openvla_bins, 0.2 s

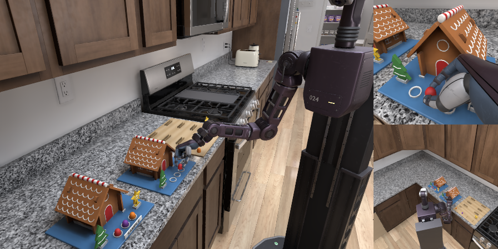R -29 165 1042, -21 93 -29, -95 -14 27, 7, tips 13 23 105, 14 49 106, 6 37 54, -8 36 48, -18 35 44. Base. Camera 1544, -1 -91 -41

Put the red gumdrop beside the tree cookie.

113 147 114 130 144 131 0 128 129 127 128 126 127 128 129 127 128 128 128 128 128 128 128 128 128
